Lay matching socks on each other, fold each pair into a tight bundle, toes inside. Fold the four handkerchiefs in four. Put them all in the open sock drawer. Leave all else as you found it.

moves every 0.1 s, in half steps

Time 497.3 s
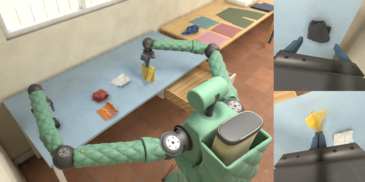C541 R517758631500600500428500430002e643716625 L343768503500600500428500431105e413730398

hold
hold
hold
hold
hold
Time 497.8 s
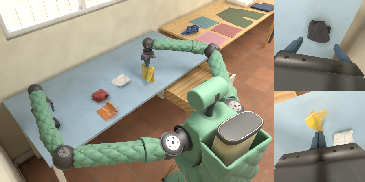C541 R517758631500600500428500430002e643716625 L343768503500600500428500431105e413730398

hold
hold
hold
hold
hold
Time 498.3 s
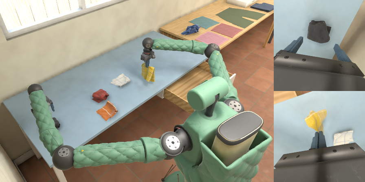C541 R517758631500600500428500430002e643716625 L343768503500600500428500431105e413730398

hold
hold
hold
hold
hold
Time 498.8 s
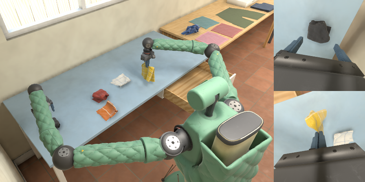C541 R517758631500600500428500430002e643716625 L343768503500600500428500431105e413730398

R517496502
R532496505
R552496507
R564498510
R568498512
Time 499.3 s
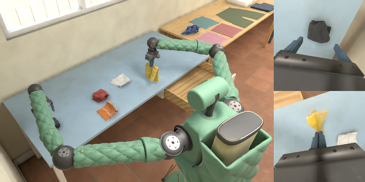C541 R528758633500600500428500430002e652717625 L343768503500600500428500431105e413730398

R570498510
R570496510e549506497
R572496509e550504495
R569496506e550510495
R572498506e547512495
